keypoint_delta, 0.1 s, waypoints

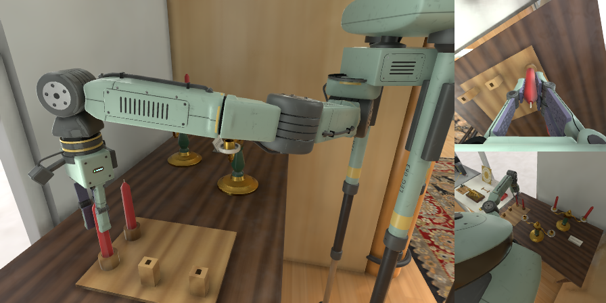R -248 319 428, 0 100 0, -76 0 65, 18. Base. Camera 440, 0 38 92, 100 0 0

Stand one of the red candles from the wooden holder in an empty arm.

R500475499495500507506500497 B500500500
